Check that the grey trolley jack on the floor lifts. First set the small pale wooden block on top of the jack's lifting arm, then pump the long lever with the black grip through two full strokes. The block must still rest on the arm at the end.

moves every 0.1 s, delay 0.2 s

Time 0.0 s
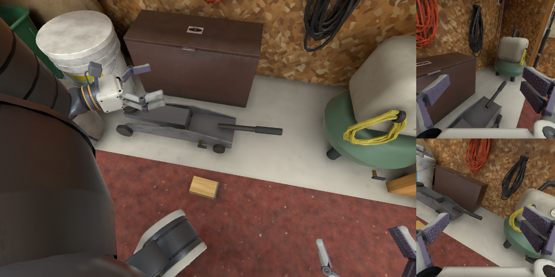C561 R568603252489507599593466513120e588539167 L464596344591507540541492409120e390531300

hold
L500501501
L501503503501500503500e502498505
L502508507502501507500e506494514
L504514510502503511500e511489524
L507520512503504515500e518489533
L511528512504505518500e523490537
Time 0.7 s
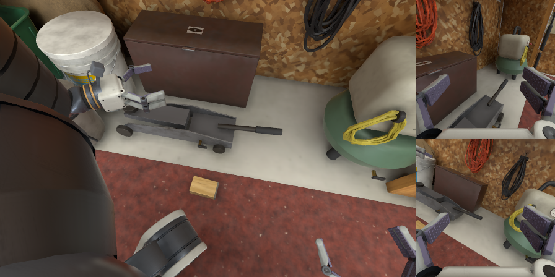C561 R568603252489507599593466513120e588539167 L465597345591511540540495409120e391530302

L515537509504507521500e531496541
L519545502503509523500e538500543
L522554492502511523500e544507542
L523561480500513523500e548517537
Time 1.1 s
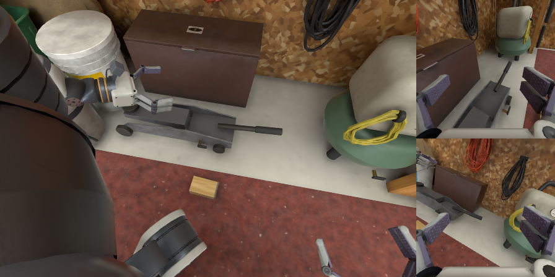C561 R568603252489507599593465513120e588539166 L469608350589531533532510406120e401526318

L522567466498515523500e550524530
L519567452497516522500e545531520
L514564440495516520500e541537511
L510557435493515517500e537537504
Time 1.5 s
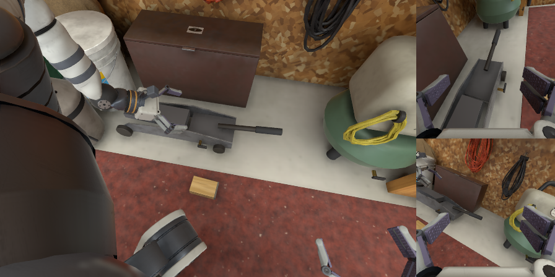C561 R568603252489507599593466513120e588539167 L480637340578561515505518402120e427538336

L506548433492513514500e533536499
L502537438493511511500e525531495
L500527448494509509500e518524494
L499517463495507506500e512516495
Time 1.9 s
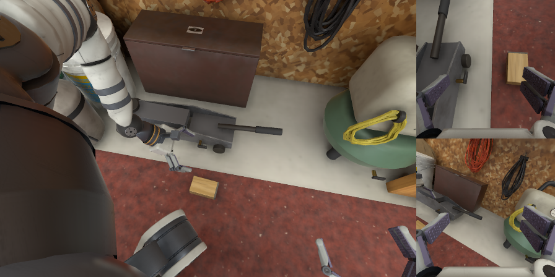C561 R568603252489507599593466513120e588539167 L483660312564577494482507402120e441554336

L499508479497504504500e507508497
L499503493
L500500499
L500500501499500500500
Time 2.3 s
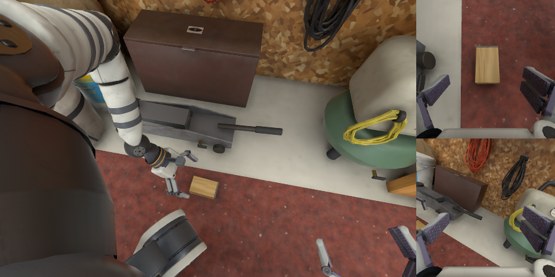C561 R568603252489507599593466513120e588539167 L483667299558580485474501404120e444558334

hold
L503503500500500500472
L510512498
L516522495
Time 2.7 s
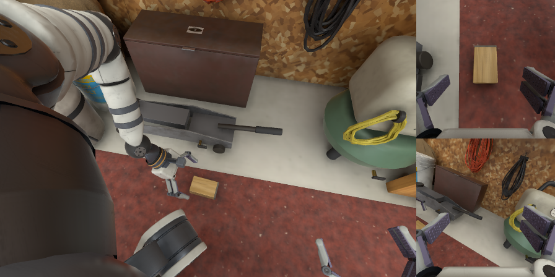C561 R568603252489507599593466513120e588539167 L483667299557581484473500404120e445558334

L521528494
L521528494
L517524495
L513518497
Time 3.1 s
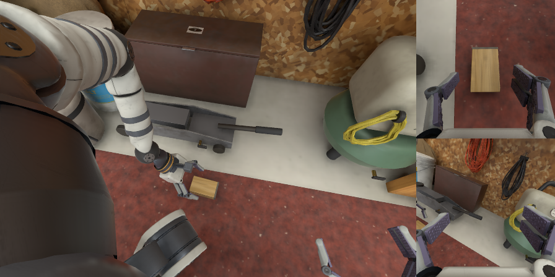C561 R568603252489507599593466513120e588539167 L491677297558580484473500404092e453568329

L506509499
hold
hold
L500500500500500500460
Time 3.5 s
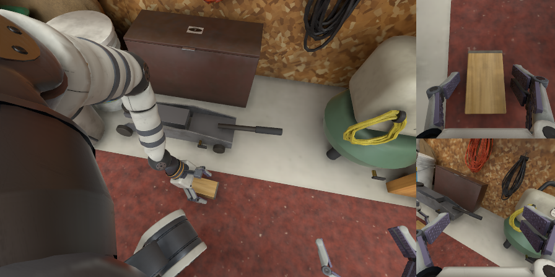C561 R568603252489507599593466513120e588539167 L495683296557580484473500404092e457572325

L500500500500500500460
L500500500500500500460
hold
L500500500500500500460
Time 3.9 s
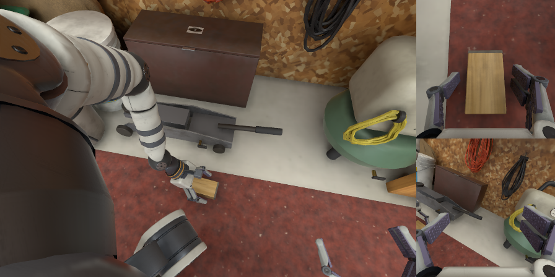C561 R568603252489507599593466513120e588539167 L495683296557581484473500404089e457572325

L500500500500500500490
L500500500500500500490
L500500500500500500490
hold
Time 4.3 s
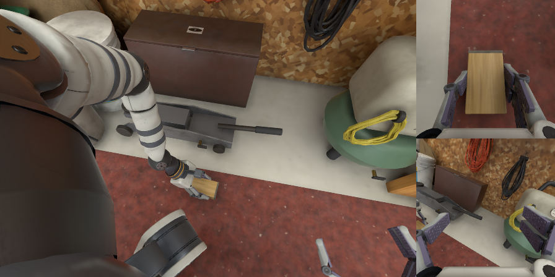C561 R568603252489507599593466513120e588539167 L495683296557580484473500404059e457572325

hold
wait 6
L497488505500497500500
L493474511500494500500
L491461516500491500500
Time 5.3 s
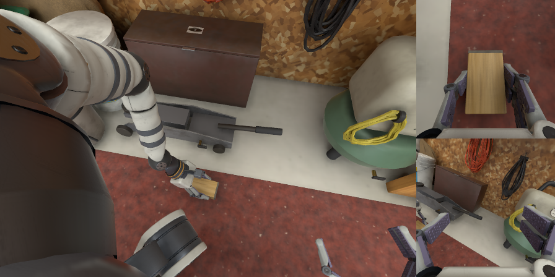C561 R568603252489507599593466513120e588539167 L495682296557581484474500404059e457572325

L489454519500489500500
L488451522500487499500
L486453524500486499500
L483457530500485499500
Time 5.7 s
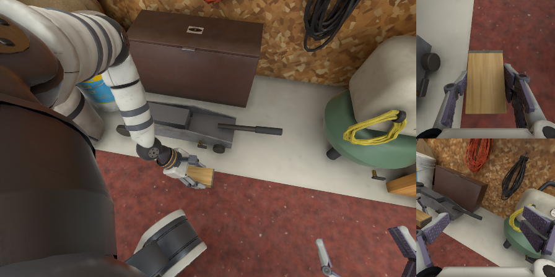C561 R568603252489507599593466513120e588539167 L490665303557582493488500401059e449560334

L480463536500483499500
L477472540500482499500
L474479543501481499500
L473487545501480499500
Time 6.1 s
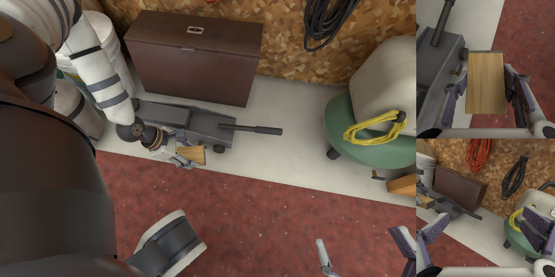C561 R568603252489507599593466513120e588539167 L482649316558582506511500401059e433543337

L472493547501480500500
L471497548501480500500
L470499548501481501500
L470500548501481501500
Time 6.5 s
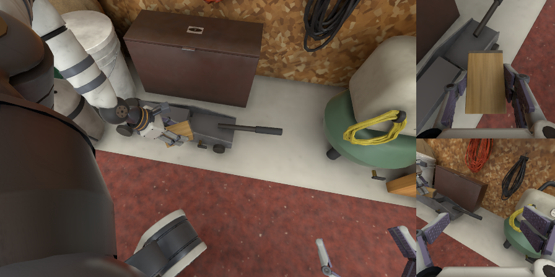C561 R568603252489507599593466513120e588539167 L470644338553581525542500409059e420533333

L470501547501481501500
L471505545501481501500
L474510541501483500500
L479514533501487501500
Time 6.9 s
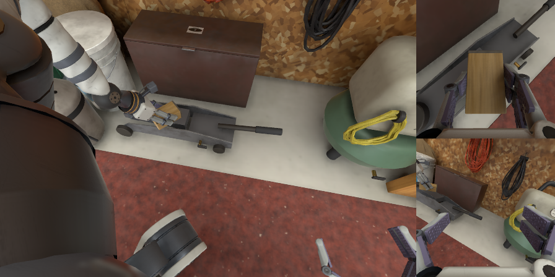C561 R568603252489507599593466513120e588539167 L459644355545581537562501422059e418531332

L485515523501492501500
L492509512501496501500
L497504504
hold
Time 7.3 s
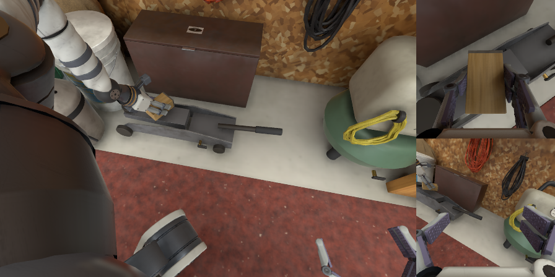C561 R568603252489507599593466513120e588539167 L451649368539581544574502433059e423535334

hold
L500505500
L500510500
L499512500
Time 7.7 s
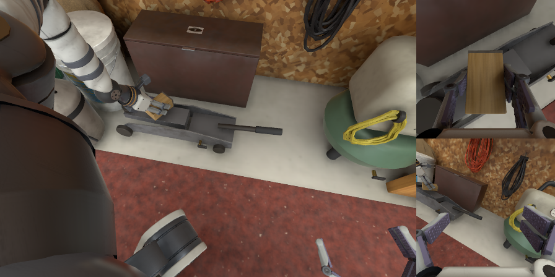C561 R568603252489507599593466513120e588539167 L451650368538581545574502433059e424536335

L499511500e506511500
L500510500
L500508500
L500505500
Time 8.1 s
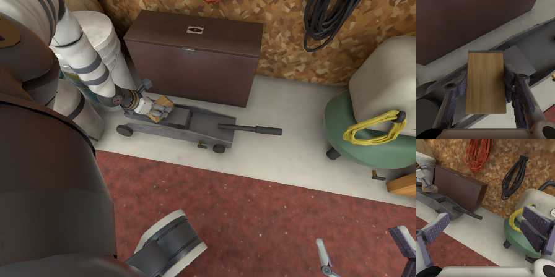C561 R568603252489507599593466513120e588539167 L450656368538581545574502433059e428542335

L499502500500500500532
hold
hold
hold
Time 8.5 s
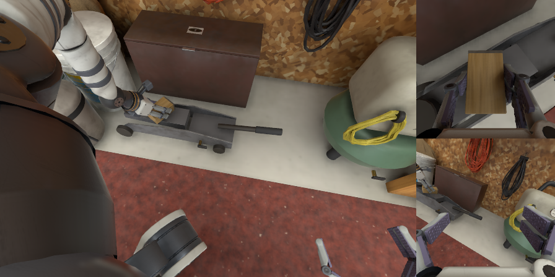C561 R568603253489507599593466513120e588539167 L451656368538581545574502433059e429543335

hold
hold
hold
hold
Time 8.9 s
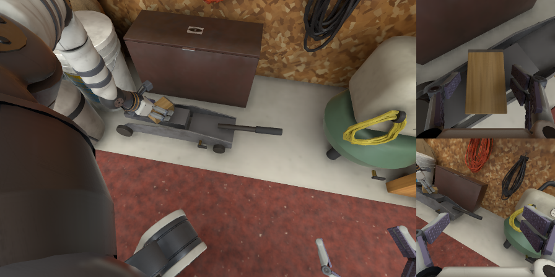C561 R568603252489507599593466513120e588539167 L451657368538581545574502433092e429543335

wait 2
L496488495
L493475490
L498468484500503500500
L510470481500507499500
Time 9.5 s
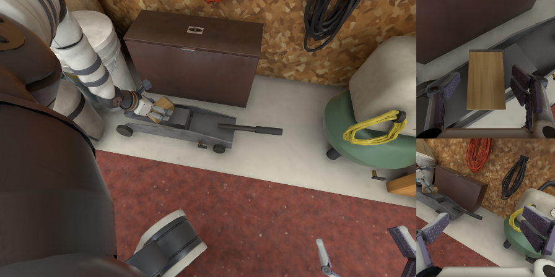C562 R568603252489507599593466513120e588539167 L449652366538581545574503433092e425538334

L527482480499512496500
L542497482498516494474
L549506484497518494500
L547507486495518494500
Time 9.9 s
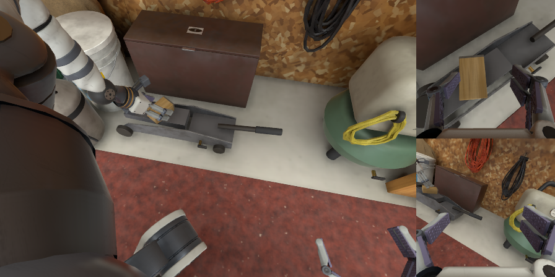C561 R568603253489507599593466513120e588539167 L456644360545580539566500425092e418531332

L546507487494518495500
L544507487493518496500
L541506488493517498500
L540505488493517500500
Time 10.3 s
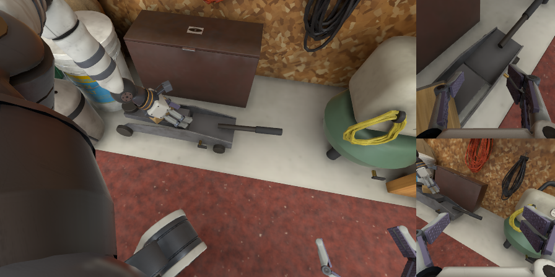C561 R568603252489507599593466513120e588539167 L476647353559578520544490411069e425536335

L542505488493517501500
L544504488494517502500
L548504488496517505500
L551504488498516507500
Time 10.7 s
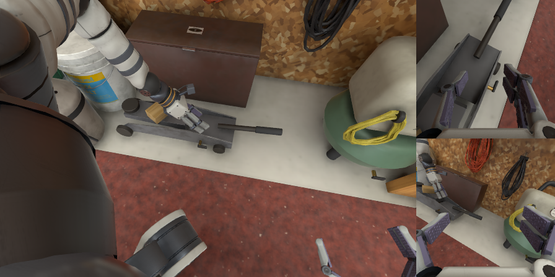C561 R568603252489507599593466513120e588539167 L493650348561579497520480404066e437540339

L552503489503514509500
L551502491509512509500
L547501492513508509500
L542500493516505508500
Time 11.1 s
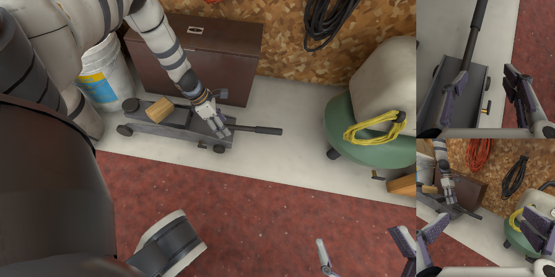C561 R568603252489507599593466513120e588539167 L515651343550585484500482402066e462539342

L536500494518504506500
L532500495518503505500
L529499497519502503500
L527499497519501502500
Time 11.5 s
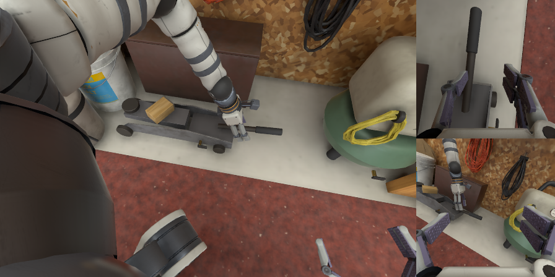C561 R568603252489507599593466513120e588539167 L532652341540592501492505400066e475539340

L525499498519500501500
L524500498519500500500
L522501498519501499500
L520502498518501499500
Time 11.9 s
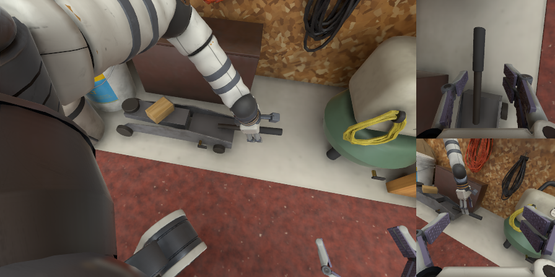C561 R568603252489507599593466513120e588539167 L543651340537589526490531406066e480546336

L515504499515500499500
L509506499512499499500
L504505500508499499500
hold
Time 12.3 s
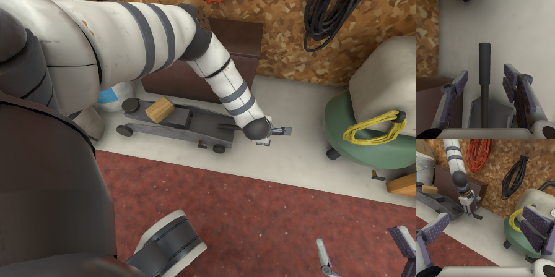C561 R568603252489507599593466513120e588539167 L551652339539580546490553416066e488553330

hold
hold
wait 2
L499500500
hold
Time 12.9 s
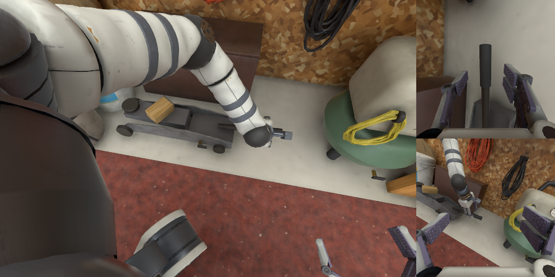C561 R568603252489507599593466513120e588539167 L552653339539578550491557418066e490556327

hold
hold
L504509506
L508518511
L511523514
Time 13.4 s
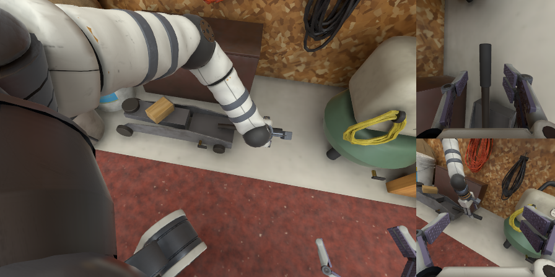C561 R568603252489507599593466513120e588539167 L552653339539578550491557418066e491557326

L511522514
L510519513
L508514510
L505508505
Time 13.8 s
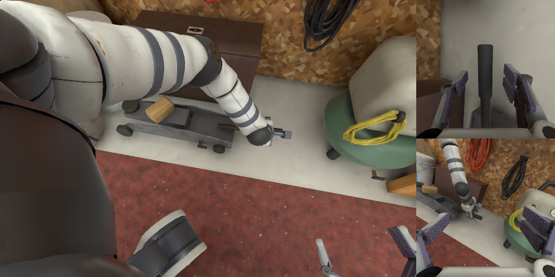C561 R568603252489507599593466513120e588539167 L556662344538578550491557418066e494563320

hold
hold
L500500500500500500460
L500500500500500500460
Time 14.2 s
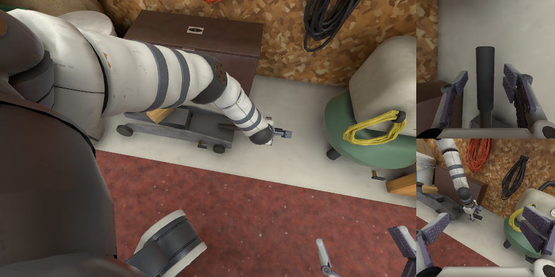C561 R568603252489507599593466513120e588539167 L558666347539578550491557418066e496567315

L500500500500500500460
hold
L500500500500500500460
L500500500500500500466
hold
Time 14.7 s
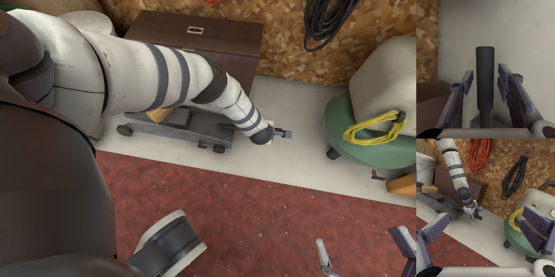C561 R568603252489507599593466513120e588539167 L558666347539578550491557418027e496567315

hold
hold
hold
hold
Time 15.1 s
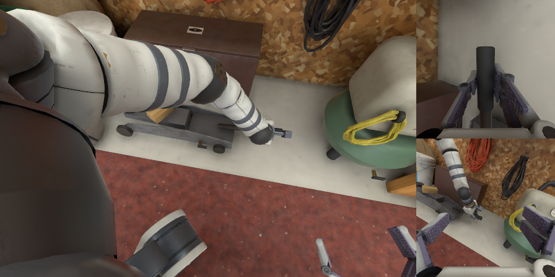C561 R568603252489507599593466513120e588539167 L558666347539578550491557418026e496567315

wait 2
L498491500499500494500
L496481501497500489500
L493473501496500484500
L490469502495500482500
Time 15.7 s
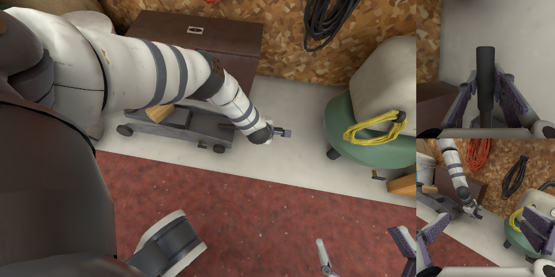C561 R568603252489507599593466513120e588539167 L557662347545575549495557418026e492564320

L487467502495500481500
L485468503495499481500
L483469503495499481500
L481470504495499481500
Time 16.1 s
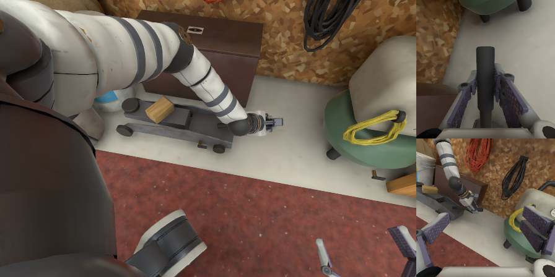C561 R568603252489507599593466513120e588539167 L554651348562565545507552415026e480561329

L478471504496499481500
L476473505496499481500
L475476505496499481500
L475478505496499483500
